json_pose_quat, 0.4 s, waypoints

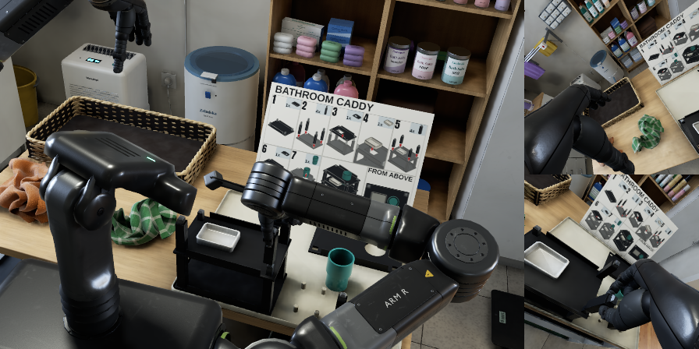R 419 -144 227, 2 -2 -100, 99 -11 2, 6, tips 17 31 124, 17 59 125, 7 45 62, -10 43 56, -22 42 51. L 489 153 524, 0 0 -100, -100 0 0, 96, tips 15 12 123, 21 -106 124, 4 -106 125, -13 -107 122, -28 -104 102. Base. Camera -421 -273 996, 79 15 -59, 23 -97 6
{"right": {"position": [0.419, -0.144, 0.227], "rotation": [0.013, 0.744, 0.668, 0.000], "gripper": 0.006, "thumb": [0.017, 0.031, 0.124], "index": [0.017, 0.059, 0.125], "middle": [0.007, 0.045, 0.062], "ring": [-0.010, 0.043, 0.056], "little": [-0.022, 0.042, 0.051]}, "left": {"position": [0.489, 0.153, 0.524], "rotation": [0.000, -0.708, 0.707, -0.001], "gripper": 0.096, "thumb": [0.015, 0.012, 0.123], "index": [0.021, -0.106, 0.124], "middle": [0.004, -0.106, 0.125], "ring": [-0.013, -0.107, 0.122], "little": [-0.028, -0.104, 0.102]}, "base": [0.000, 0.000, 0.000]}

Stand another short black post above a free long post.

{"right": {"position": [0.420, -0.146, 0.216], "rotation": [0.009, 0.722, 0.691, -0.020], "gripper": 0.000, "thumb": [0.019, 0.049, 0.119], "index": [0.019, 0.042, 0.118], "ring": [-0.010, 0.044, 0.056], "little": [-0.022, 0.042, 0.050]}, "left": {"position": [0.490, 0.153, 0.524]}}
